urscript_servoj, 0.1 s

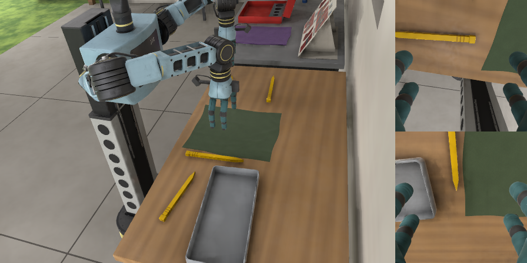R joints 126 40 -116 106 -65 82 148, 444 -150 185, 0 0 -100, -1 100 0, 92, tips 19 -54 131, 19 54 132, -19 54 132, -19 -54 132. L joints 117 67 -97 130 -71 96 -14, 350 219 193, 0 0 -100, 22 -98 0, 92, tips 19 54 131, 19 -54 131, -19 -54 131, -19 54 131. Torso joints 676. Base. Camera 730 -938 797, -34 70 -62, 93 35 -11
servoj([2.1933, 0.7025, -2.0175, 1.8560, -1.1302, 1.4343, 2.5795]) # right
rq_move(45) # right
set_thumb([0.019, -0.054, 0.131]) # right
set_index([0.019, 0.054, 0.132]) # right
set_middle([-0.019, 0.054, 0.132]) # right
set_ring([-0.019, -0.054, 0.132]) # right
servoj([2.0360, 1.1676, -1.6974, 2.2730, -1.2346, 1.6817, -0.2392]) # left
rq_move(45) # left
set_thumb([0.019, 0.054, 0.131]) # left
set_index([0.019, -0.054, 0.131]) # left
set_middle([-0.019, -0.054, 0.131]) # left
set_ring([-0.019, 0.054, 0.131]) # left
set_torso([0.676])
set_base([0.000, 0.000, 0.0000])

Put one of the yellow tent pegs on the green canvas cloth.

servoj([2.1746, 0.7243, -2.0374, 1.9012, -1.1622, 1.4003, 2.5912]) # right
rq_move(88) # right
set_thumb([0.019, -0.043, 0.131]) # right
set_index([0.019, 0.043, 0.132]) # right
set_middle([-0.019, 0.043, 0.132]) # right
set_ring([-0.019, -0.043, 0.132]) # right
servoj([2.0098, 1.2165, -1.7294, 2.3080, -1.2857, 1.6547, -0.0508]) # left
rq_move(89) # left
set_thumb([0.019, 0.043, 0.131]) # left
set_index([0.019, -0.043, 0.131]) # left
set_middle([-0.019, -0.043, 0.131]) # left
set_ring([-0.019, 0.043, 0.131]) # left
